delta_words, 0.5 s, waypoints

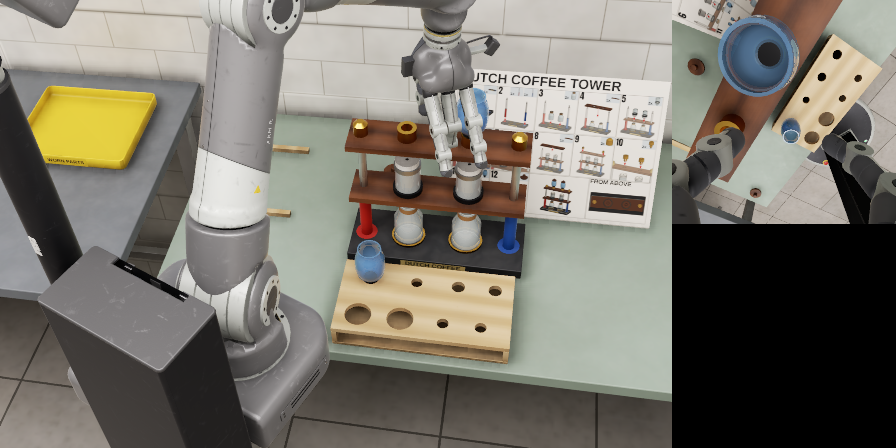R 100 1065 1203, -4 100 0, 29 1 -96, 74, tips 0 -50 176, 30 124 157, 0 48 178, -30 124 158. Base. Camera 1451, -5 74 68, 100 7 0

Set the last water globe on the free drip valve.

R left 109 down 144 near 64 ccw 4 tipright 2 open 1t500500500i500501499m500500500r500500500 B500500500
